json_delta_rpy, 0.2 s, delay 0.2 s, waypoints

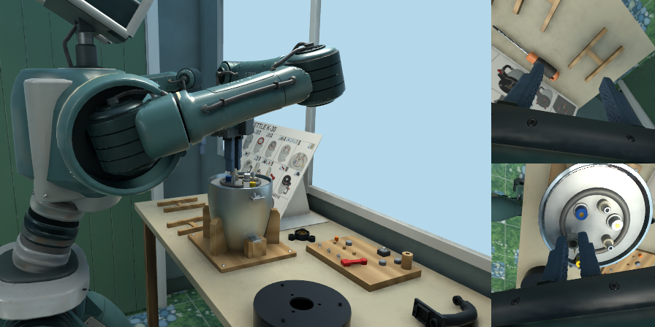R 340 18 998, 0 0 -100, 87 50 0, 15. L 346 333 986, 0 0 -100, -50 87 0, 72. Base. Camera -63 -829 1207, 45 87 -21, 89 -46 1

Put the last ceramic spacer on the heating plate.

{"right": {"position": {"x": 0.3, "y": 0.1, "z": -15.7}, "grip": 0.10}, "left": {"position": {"x": -0.2, "y": 0.4, "z": 0.2}, "rotation": {"roll": 0.1, "pitch": 0.0, "yaw": 0.3}}, "base": {"forward": -0.5, "left": -0.3, "turn_left": 0.0}}
